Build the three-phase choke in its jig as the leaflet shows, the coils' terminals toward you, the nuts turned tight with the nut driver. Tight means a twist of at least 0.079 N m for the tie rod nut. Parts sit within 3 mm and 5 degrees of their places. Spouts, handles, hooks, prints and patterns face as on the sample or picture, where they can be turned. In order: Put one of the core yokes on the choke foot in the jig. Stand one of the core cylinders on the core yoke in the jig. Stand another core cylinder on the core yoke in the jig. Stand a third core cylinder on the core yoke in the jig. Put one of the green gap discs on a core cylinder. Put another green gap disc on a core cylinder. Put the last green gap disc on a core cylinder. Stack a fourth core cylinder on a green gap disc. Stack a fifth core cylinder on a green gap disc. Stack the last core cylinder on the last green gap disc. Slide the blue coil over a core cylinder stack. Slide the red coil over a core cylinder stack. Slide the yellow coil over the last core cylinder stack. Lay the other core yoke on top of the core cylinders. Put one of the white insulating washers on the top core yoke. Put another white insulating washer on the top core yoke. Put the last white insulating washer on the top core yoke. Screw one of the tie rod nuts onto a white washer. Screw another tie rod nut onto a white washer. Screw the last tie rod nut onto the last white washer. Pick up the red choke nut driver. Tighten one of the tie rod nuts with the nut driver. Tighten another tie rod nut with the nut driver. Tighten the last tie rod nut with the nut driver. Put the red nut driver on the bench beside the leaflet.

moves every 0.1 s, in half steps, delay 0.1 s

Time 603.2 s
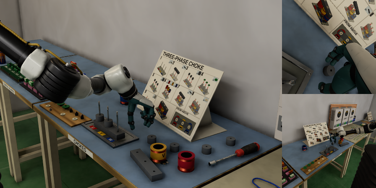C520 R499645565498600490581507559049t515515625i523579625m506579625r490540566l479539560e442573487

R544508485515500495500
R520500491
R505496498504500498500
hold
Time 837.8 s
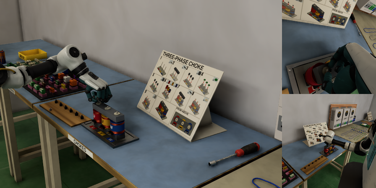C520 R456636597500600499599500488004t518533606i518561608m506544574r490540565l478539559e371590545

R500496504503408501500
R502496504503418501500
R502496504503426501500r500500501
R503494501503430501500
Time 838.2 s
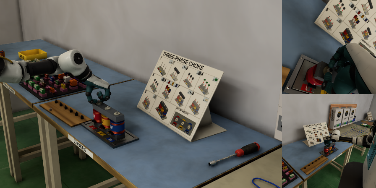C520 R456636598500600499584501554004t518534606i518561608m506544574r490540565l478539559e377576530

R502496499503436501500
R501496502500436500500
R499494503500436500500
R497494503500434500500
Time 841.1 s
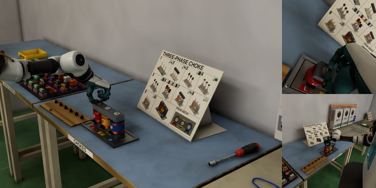C520 R457636597500600500591500542000t518536606i519556608m506544564r490541557l479541552e376578531

R497496499500598500500t500505498i501493497l500501499
R496496500499606498500r500501499
R496496500497610499500r500501499
R496496500498610501500r500502499
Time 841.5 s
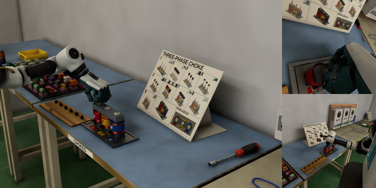C520 R456636597500600501598500479000t518536606i519555608m506545563r490542556l478542551e371589544

R494496501498608501500
R494496501498608501500
R495496502498608501500
R495496502497596499500
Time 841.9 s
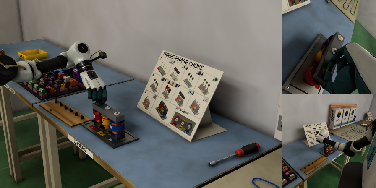C520 R456636597499600501546501411000t517535606i519555608m506545563r490543556l478542551e374589577

R495494502499580498500
R496496502500568500500
R496496502500552500500
R496494500500530500500
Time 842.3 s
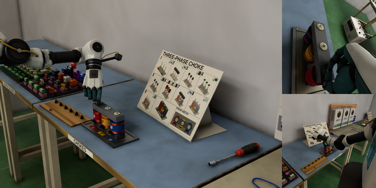C520 R455636598500600500501500400000t517536606i519555608m506545563r490543556l478542551e380580590

hold
hold
Rt502505498i501495497
Rt500502499i500498498
Rt500499500i500501500
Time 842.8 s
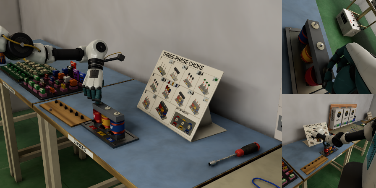C520 R455636598500600500493500400000t517535606i519556608m506545563r490543556l478542551e382575594

Rt500497500i500503500
Rt500496501i500503500
Rt500497500
R497496499500498500500t500501500i500503500m500500501r500499501l500500501
R497496497500480500500i499502500m500499505r500498503l501498503
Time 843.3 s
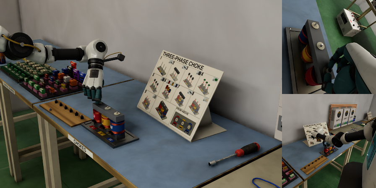C520 R455636598500600500493500400005t517532607i519559608m506545563r490543556l478542551e382575594

R497496497500454500500m500499506r500497504l501498505
R496498495500440500500m500500506r500499506l500499504
R498496496502430499500m500500506r500499504l500499502
R499496498502410499500m500500505l500500502
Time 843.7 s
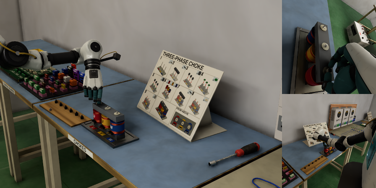C520 R456636598499600500525500403004t517534607i518561608m506544569r490541562l478540556e376587582

R499496498500396500500r500500502
R499496498500392500500r500500502l500500502
R501496497502392499500i500499499r500500502
R502496499502392499500t500500499
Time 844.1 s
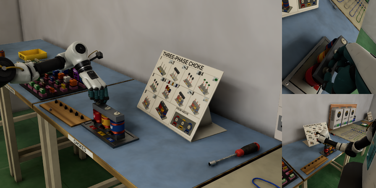C520 R456636597499600499578500438004t517534607i518561608m506544573r490540564l478540558e371593564

R503496501502392499500r500500501l501500501
R502496504502392499500
R502496504503398501500
R502496504503410501500
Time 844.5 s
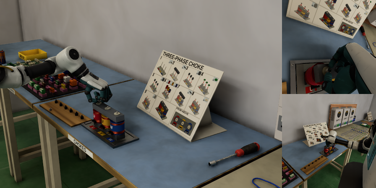C520 R456636597500600499599500512004t517533606i518561608m506544573r490540565l479539559e373586538

R502496504503418501500m500500501
R501496502502426499500t500500501
R503494501502432499500
R503496501501436502500
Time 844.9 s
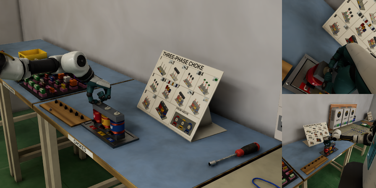C520 R456636598500600499574500567004t517534606i518561608m506544574r490540565l479539559e379573529

R501496502501436502500r500500501
R499494503500436500500
R499496503500436500500
R497496503500436500500
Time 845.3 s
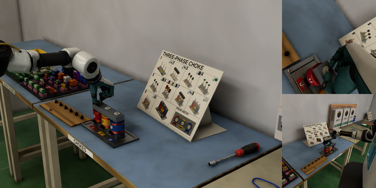C520 R457636598500600499532501595004t517533607i518561608m506544574r490540566l479539559e385570536

R495496504502456499500
hold
hold
R497496499498500501500
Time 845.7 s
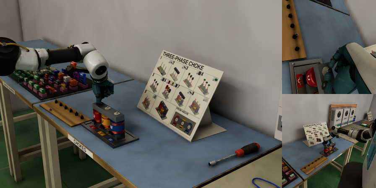C520 R457636598500600500507500600004t517533607i518561608m506544574r490540566l479539559e387571541

hold
R496496502500500500500
R496496502
hold
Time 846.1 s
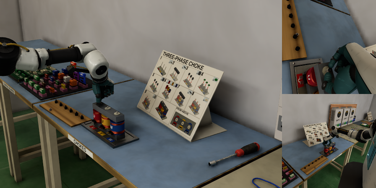C520 R457636598500600500507500600004t517533607i518561608m506544574r490540566l479539559e387571542

hold
hold
hold
R497494499
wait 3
